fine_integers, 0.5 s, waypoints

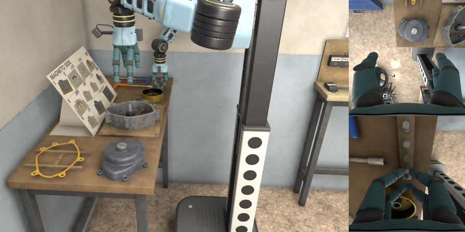R 324 -386 872, 0 0 -100, -100 1 0, 6, tips 19 -11 131, 19 11 131, -19 6 130, -19 -6 130. L 344 318 1209, 0 0 -100, 0 -100 0, 112, tips 19 66 131, 19 -66 131, -19 -66 131, -19 66 131. Base. Camera 157 1164 1520, 5 -88 -47, -100 -6 0
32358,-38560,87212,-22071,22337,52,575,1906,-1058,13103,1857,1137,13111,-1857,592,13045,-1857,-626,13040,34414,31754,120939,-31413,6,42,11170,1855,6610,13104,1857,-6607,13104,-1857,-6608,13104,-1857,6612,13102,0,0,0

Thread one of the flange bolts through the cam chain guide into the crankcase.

32353,-38565,88155,-22071,22338,53,0,1905,-574,12932,1857,314,12798,-1857,-118,12755,-1857,-66,12791,34426,31748,120953,-31414,5,53,11170,1855,6611,13104,1857,-6607,13104,-1857,-6608,13104,-1857,6614,13101,2,0,0
